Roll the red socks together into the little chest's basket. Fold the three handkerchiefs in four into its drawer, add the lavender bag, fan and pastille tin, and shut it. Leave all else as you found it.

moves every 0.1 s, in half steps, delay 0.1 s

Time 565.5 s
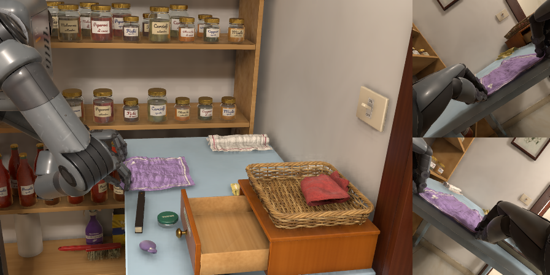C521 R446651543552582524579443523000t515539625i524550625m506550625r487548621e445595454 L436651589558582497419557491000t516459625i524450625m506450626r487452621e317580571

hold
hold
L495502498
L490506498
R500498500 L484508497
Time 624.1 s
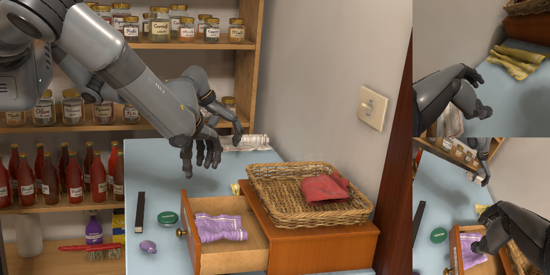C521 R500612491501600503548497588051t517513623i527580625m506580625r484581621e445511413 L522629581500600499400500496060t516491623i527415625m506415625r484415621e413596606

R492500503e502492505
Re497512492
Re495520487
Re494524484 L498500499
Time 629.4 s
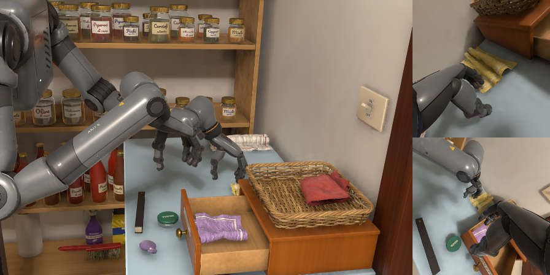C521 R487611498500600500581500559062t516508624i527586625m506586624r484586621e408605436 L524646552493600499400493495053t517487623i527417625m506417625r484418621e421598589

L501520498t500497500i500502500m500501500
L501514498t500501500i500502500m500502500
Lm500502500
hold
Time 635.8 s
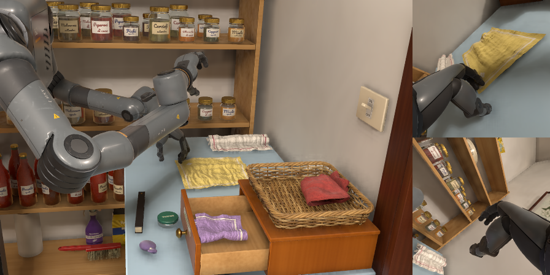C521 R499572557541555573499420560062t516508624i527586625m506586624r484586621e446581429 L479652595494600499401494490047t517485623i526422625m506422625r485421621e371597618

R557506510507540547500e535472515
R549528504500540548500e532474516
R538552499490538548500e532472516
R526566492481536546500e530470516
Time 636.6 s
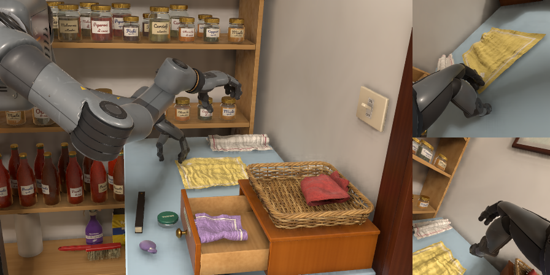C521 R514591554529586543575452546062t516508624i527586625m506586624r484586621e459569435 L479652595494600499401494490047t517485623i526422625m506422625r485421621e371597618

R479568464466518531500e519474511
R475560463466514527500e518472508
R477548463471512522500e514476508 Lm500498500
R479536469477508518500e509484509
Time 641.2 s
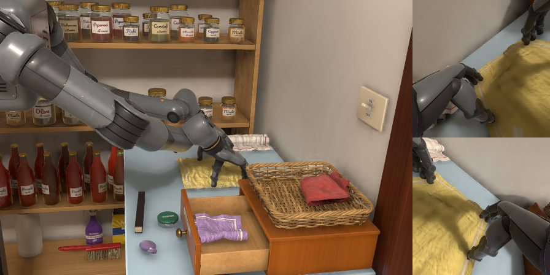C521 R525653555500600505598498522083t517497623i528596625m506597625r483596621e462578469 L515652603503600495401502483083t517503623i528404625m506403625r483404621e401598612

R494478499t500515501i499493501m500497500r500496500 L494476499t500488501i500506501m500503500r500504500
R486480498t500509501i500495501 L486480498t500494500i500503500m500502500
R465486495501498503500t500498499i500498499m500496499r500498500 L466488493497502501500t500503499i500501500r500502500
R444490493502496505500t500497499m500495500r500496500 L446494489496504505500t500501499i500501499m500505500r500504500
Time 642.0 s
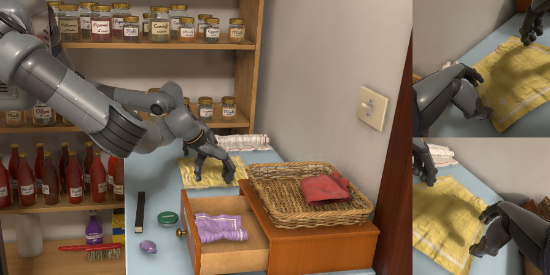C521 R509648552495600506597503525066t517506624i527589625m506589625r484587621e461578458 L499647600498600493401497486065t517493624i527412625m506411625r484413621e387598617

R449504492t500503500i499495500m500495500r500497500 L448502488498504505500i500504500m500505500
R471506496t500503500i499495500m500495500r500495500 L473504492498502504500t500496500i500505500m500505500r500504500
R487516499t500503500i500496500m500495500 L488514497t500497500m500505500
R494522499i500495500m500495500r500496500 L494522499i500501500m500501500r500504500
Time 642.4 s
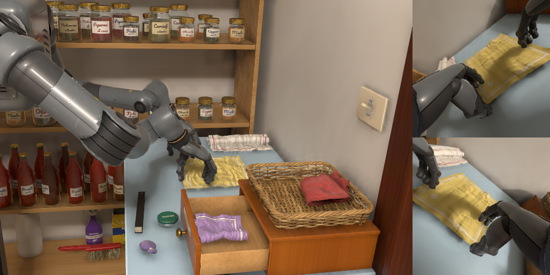C521 R497648551492599506596506528057t517510624i527583625m506584625r484583621e459580453 L487648597494599491401493489055t517489624i527417625m506417625r484418621e378597619

R496522500t500503500m500495500r500497500 L496522498t500494500i500502500m500502500
R496518500t500503500 L496518498t500497500i500503500m500503500
R496512500i500498500m500499500 L496510498m500502500
R495504498t500507499i500495499m500498499r500496500 L492506499t500494499i500505499m500504499r500505500
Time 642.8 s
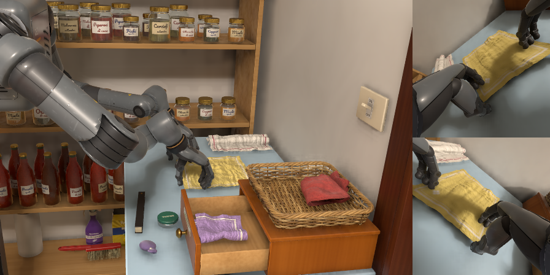C521 R496652551491599506596507528049t517514624i526579625m506579625r485578621e458582454 L486652597494599490401493489048t517484624i527420625m506420625r485422621e377597618

R488504497t500501500i500499500m500499500r500498500 L486506498t501490498i500506499m500505499
R482502496i500501500r500501500 L479504497t500501500i500501500m500502500r500499500
R471502496m500500501 L471502496i500498501m500500501
R461502494m500501501e494502489 L461502494
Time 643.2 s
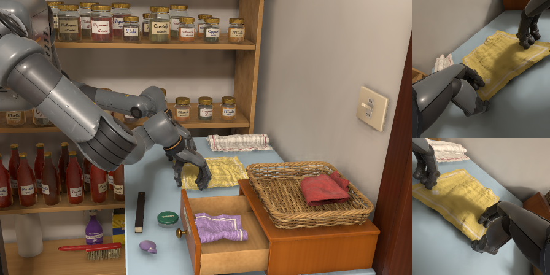C521 R493652550492599506596506528044t517517624i526577624m506578624r485576621e457583453 L484652596494599490401493490037t517478622i526425624m506424624r485425621e374597618

R453502492e493504486 L453502492m500499501
R447504492e489508484 L447504492
R441504491 L442504494500500500500t500501500
R437504489 L438504492m500500501
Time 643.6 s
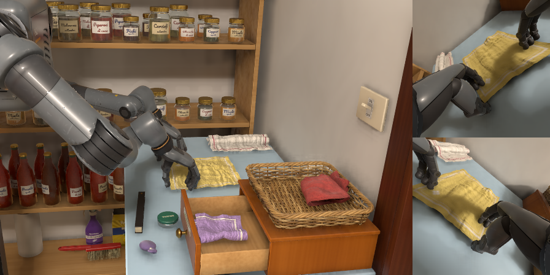C521 R484652549492599507596506528046t517516624i526578624m506579625r485578621e455584450 L475652595495599490401494490045t517484623i526422625m506422624r485422621e366596618

R435506489 L434504490
R435506489500498500500m500499500 L432504490
R435506489e483512488 L434504490
R436506491e484512491 L438504492500498500500
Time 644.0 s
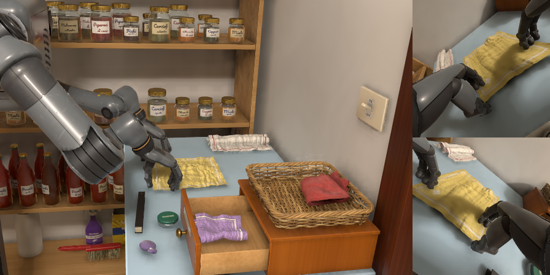C521 R471652547493600507596505528046t517516624i526578624m506579625r485578621e451587447 L461652593495599491401495490046t517484623i526422625m506421625r485422621e352592617

R441504491500500500500e484512493 L442504492m500501500
R443504490e482514492 L445504491500500500500m500502500
R451504491500500500500e483512495 L450504493
R458506492501500498500e485510495 L457504494499500497500
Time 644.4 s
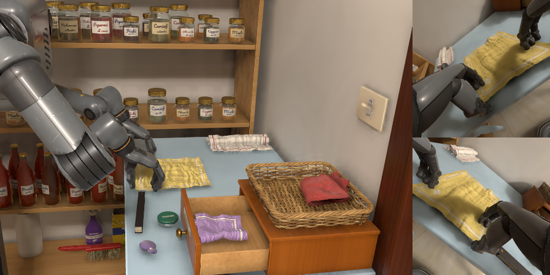C521 R459652545494600507596504528046t517516624i526578624m506578624r485578621e447590445 L449652591497600491401496489046t517484623i526422625m506421625r485422621e340587614

R466508493502500495500 L467506496500500491500
R470508493503500488500 L471508496502500486500
R472512494505500478500m500499501 L474512495503500477500
R474514495509500471500 L476514496502498470500
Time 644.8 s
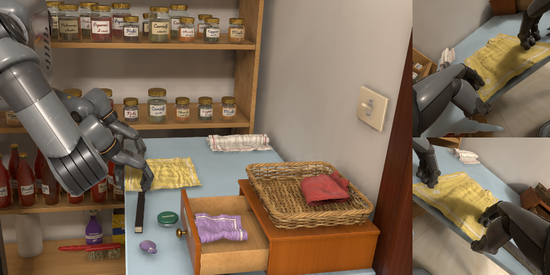C521 R451652544500600509596498528046t517516624i526578624m506578624r485578621e444592444 L442653590503600491401502490045t517484623i526422625m506422625r485422621e331583608

R475516493509500471500 L476514496503498469500m500501500
R476516494509500471500e484514506 L476516496503500469500
R478516495509500471500e487512510 L479516497502500470500
R482516496508498473500m500497500 L481516498503500473500m500502499
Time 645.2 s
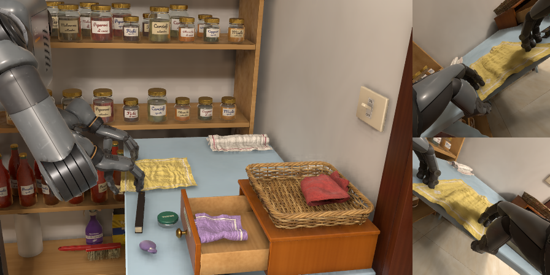C521 R447654543522596515593474527047t517516624i526578624m506580625r485578621e440596444 L438655589526596494404526490046t517484623i526422625m506421625r485422621e320581590

R486516496507498475500m500496500 L483516499503500473500
R488514497509500475500m500495499 L487514499503498473500
R488514497508500477500 L489512500502498475500
R492512499507500479500m500494499 L492512499503500477500m500503500
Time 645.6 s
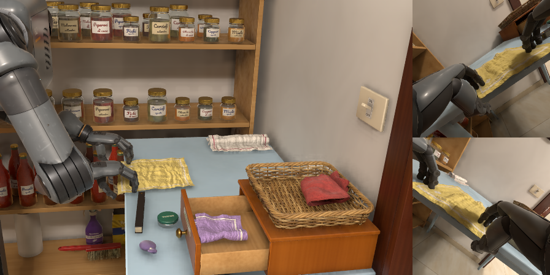C521 R445656542542588521585454525047t517516624i526578624m506581625r485578621e436598447 L435657589546589496411546491046t517484623i526422625m506421624r485422621e318581572

R496510500505500485500 L494510499503500484500m500503500
R498508499502500490500m500494499 L497508501500500489500
hold
L500504500m500504500
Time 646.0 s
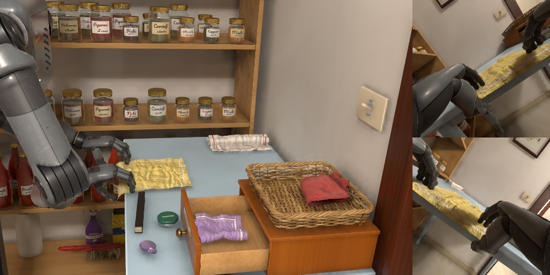C521 R444657542553582524579443523046t517515624i526578624m506579625r485578621e434600449 L434658588558582497418557492046t517484623i526422625m506421625r485422621e320583566

Rm500494499
hold
hold
R500506500502500496500t500498500i500502500m500496499r500502500 L500504500500498496500t500502500i500498499m500502499r500498500
R499506502502500490500t500497500i500503500m500498499r500503500 L499504497500498489500t500503500m500501499
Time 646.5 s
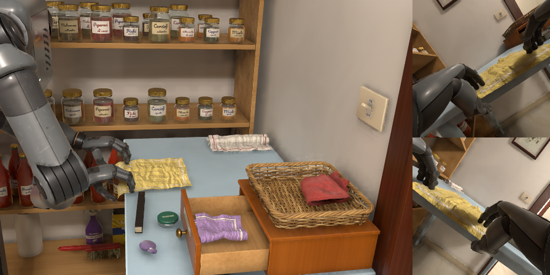C521 R444657542553581525578442523046t517515624i526578624m506578625r485578621e434600449 L434658588559581497419558492046t517484623i526422625m506421625r485422621e320583566

R499506502504500486500i500503500m500499499r500503500e500506515 L500502496502500486500t500504500i500496500m500499500r500497500
R502506501505500485500 L502502496503500484500t500502500i500498500m500498500
R505504502503500488500t500498500i500502500m500502500r500502500 L505500498501500487500t500502500i500497500m500496500r500497500
R510502502503500493500m500503501 L511500500500500491500
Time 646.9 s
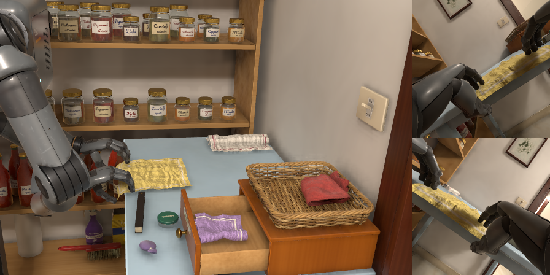C521 R444658542562574527571433521050t517513624i527581624m506578624r484581621e433602452 L434658588567574499426567492051t517488623i527419625m506421624r484419621e322585562

R522500505m500504501 L523502503m500497500e511514516
R530502507501500498500i500499500m500502500r500499500 L531502505501500498500i500501500m500500501r500501500e513518519
R526502505i500499500m500501500r500499500 L524502504
R514498504t500503500i500497500m500498500r500497500 L512500503t500497500i500503500m500503500r500503500
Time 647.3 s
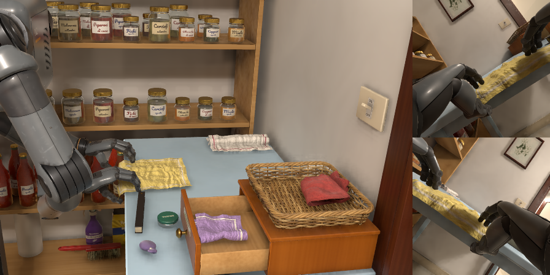C521 R449658544564572528570431520053t517512624i527581624m506581624r484582621e434601453 L439658588569572498428569492054t517488623i527418624m506418625r484418621e324588564

R500492500t500504499i500498500m500499500r501494500 L500494500t500496500i500502500m500501499
R493488497499500502500t500502500i500498500m500498500r500498500 L494490499499500502500t501491499i500504500m500502499r501506500
R490486498t500501500r500495500 L490488498498500504500t500497500m500503500r500503500
R492486499498500504500t500504500i500497500m500498500r500496500 L490486498500500504500t500498500m500502500r501505500
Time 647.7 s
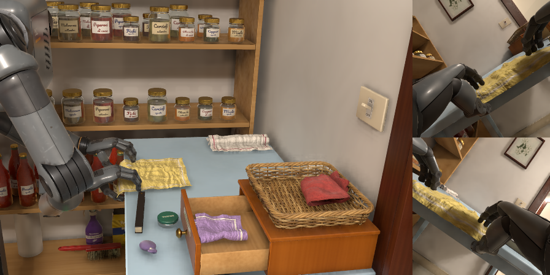C521 R449656543563573527570432520049t517514624i526579624m506580624r485578621e435601452 L439657588569573498427568492046t517483623i526421624m506420624r485422621e324588565

R495486498t500509499i500495500m500497500 L494486499r500502500
R496488498498500504500t500504500m500496500r500496500 L496490500500500504500t500497500i500504500m500505500r500504500
R498490499498500504500t500504500i500495500m500495500 L497492501t500496500i500504500r500503500
R498492499500500504500t500503500i500496500m500495500r500496500 L498492499498500504500i500504500r500505500
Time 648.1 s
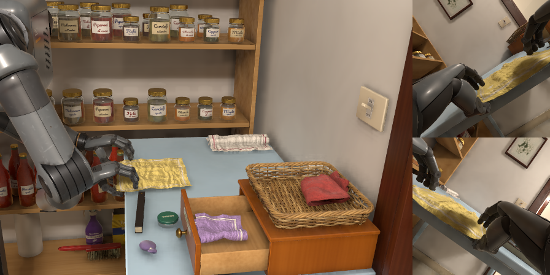C521 R447654543561575527572434521039t517520623i526575624m506576624r485573621e436600450 L438654588566575498425566492041t517482623i526424624m506424624r485426621e322585564

R498492499500500504500i500496500m500495500 L500492500498500504500t500497500i500504500m500504500
R498492499498500504500t500503500i500496500m500495500r500495500 L500492500500500504500t500497500i500504500m500504500r500504500
R500492500498500504500t500503500i500496500m500495500 L500492500499500506500t500497500i500504500m500504500r500504500
R500492500498500505500t500503500i500496500m500495500r500495500 L500492500499500506500t500496500i500504500m500504500r500504500
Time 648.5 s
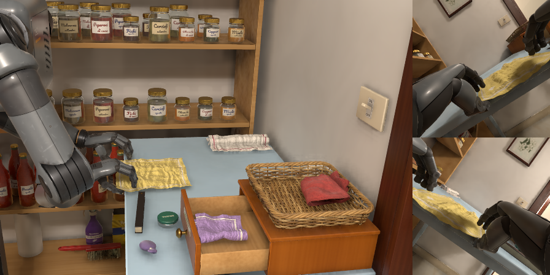C521 R447652543559577526574436522030t517523623i526570624m506570624r486568621e436600449 L438653588564577498423563491032t517478623i526429624m506429624r485431621e320584565

R500492500498500505500t500504500i500496500m500495500 L500492500499500506500i500504500m500504500r500504500
R502494501499500506500i500496500m500495500r500495500 L502492501500500504500t500494500i500504500m500504500r500504500
R502494501499500506500t500504500i500496500m500495500 L502494501500500504500t500496500i500504500m500504500r500504500
R503496499498500504500t500504500i500496500m500495500r500495500e509494500 L502496501498500504500t500494500i500504500m500504500r500504500
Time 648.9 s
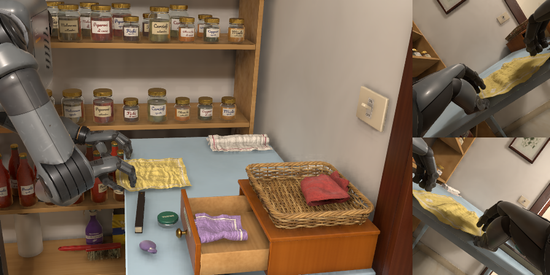C521 R447651543555580525577440522021t517527623i525565624m506564624r486563621e437599448 L438651588561580498421560491022t517473623i525434624m506434624r486436621e319582566

R500498500498500504500t500504500i500496500m500496500 L500498500498500504500t500497500i500504500m500504500r500504500
Rt500504500i500496500m500495500r500495500 Lt500496500i500504500m500504500r500504500
R498502499499500502500t500504500i500496500m500496500 L497502501501500503500t500496500i500504500m500505500r500504500
R496502498499500502500t500504500i500495500m500495500r500495500 Li500504500m500505500r500504500
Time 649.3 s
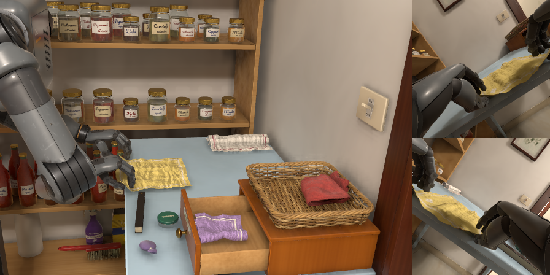C521 R447650543553581525578442523011t517532623i525560625m506558625r486558621e438598448 L438651588559581497419558491013t517468623i525439624m506439624r486440621e319582567

Rt500504500i500495500m500495500r501494500 L498500499499500502500t500496500i500504500m500505500r500504500
Rt500504500i500495500m500495500r501494500 L498500499t500496500i500505500m500505500r500504500
Rt500504500i500495500m500495500r501494499 Lt500496500i500505500m500505500r500505500
Rt500504500i500495500m500495500r500495499 Lt500496500i500505500m500505500r500505500
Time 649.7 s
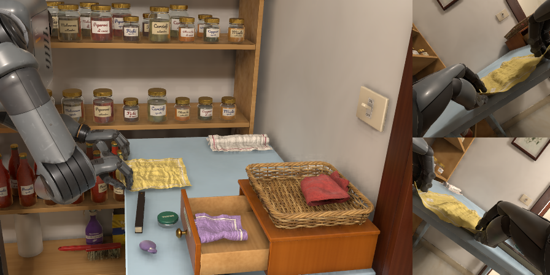C521 R447651543552582524579443523002t517536623i524555625m506553625r487553621e438598448 L437651588558582497418557491004t517464623i524443625m506444624r487445621e318581568

Rt500504500i500495500m500495500 Lt500496500i500505500m500505500r500505500
Rt500505500i500495499r500498500 Lt500496500i500505500m500505500r500505500
Rt500506500 Lt500495500i499506499m500504500
Rt500504499i500497499 Lt500494500
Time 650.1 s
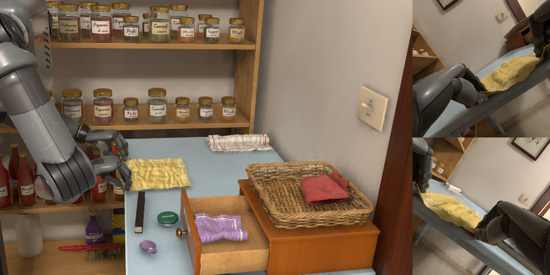C521 R447650543552582524579443523000t517537625i524551625m506549626r487548621e438598448 L437651588558582497418557491000t517462624i524448625m506450625r487451621e318581568

Rt501509497i500495498m500496498 Lt500495499i500504499
Rt501513495i499492497m500495497 Lt501490497i499507498m500504498
Rt501516495i499491497m500495497 Lt501486495i499509496m500505497
Lt501484494i499510496m500506497
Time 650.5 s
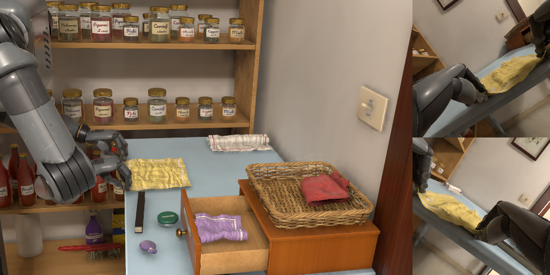C521 R447650543552582524578443523000t516537624i524549624m506548625r487547621e438598448 L437651588558582497418557491000t517462625i524449625m506451626r487452621e318581568

Lt501485495
hold
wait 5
R503492499499500506500 L503492499502498505500
R506484501497500512500 L506482501501494512500
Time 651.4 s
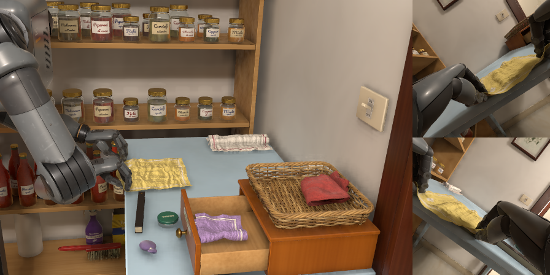C521 R447650543552582524579443523000t516538624i524550625m506549625r487547621e438598448 L437651588557582497418557491000t516461624i524449625m506451625r487452621e318581568

R510476502495500515500 L511472500503490519500
R512472503494500519500 L513468501503488523500
R516468503493502521500 L515466500505488524500
R518468504494502524500 L517466501504488526500e505508513
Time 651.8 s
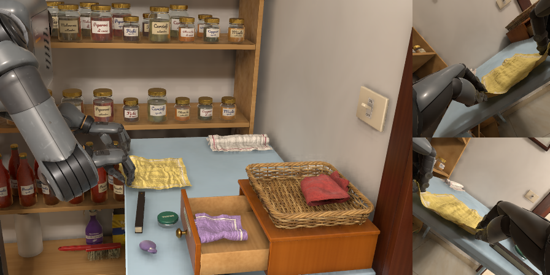C521 R449645543541589521585455525000t516538624i524550625m506549626r487547621e439596445 L439645589545589503412545485000t516461624i524449625m506451625r487453621e317580566

R522468505493500525500 L521466503499494526500e506516564
R525468507492500527500e524480495 L525468507495500526500e516522608
R531468509490500526500 L531472509492504527500
R535470511491500529500 L535474511491504531500
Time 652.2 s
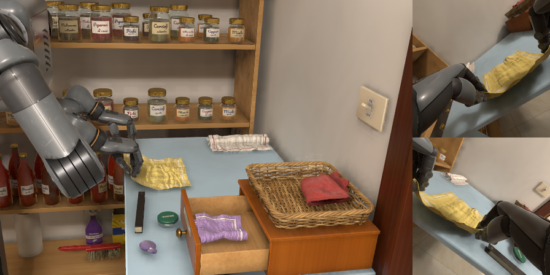C521 R453639544523596516593473527000t516539624i524550625m506549626r487547621e443593443 L444639589527596503405527482000t516461624i524449625m506451625r487453621e319583578

R538478508491500529500 L536480507492504532500
R541484507491500529500 L539484506492504532500
R542486508491502531500 L540488509492506532500
R543490511491502531500e526480516 L542492510490506533500
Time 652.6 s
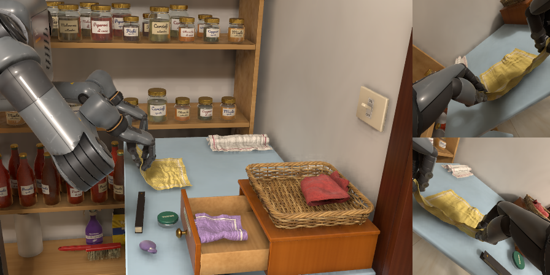C521 R460635546501600510596496528000t516539624i524550625m506550626r487547621e448589443 L451635591504600497401504484000t516460624i524449625m506451626r487453621e333591599

R545494511491500529500 L543496511491504531500
R546496510491500529500 L543498511491504531500
R544500509491500529500 L542502510493504530500m500505497
R540506509492500527500 L542506508494504528500
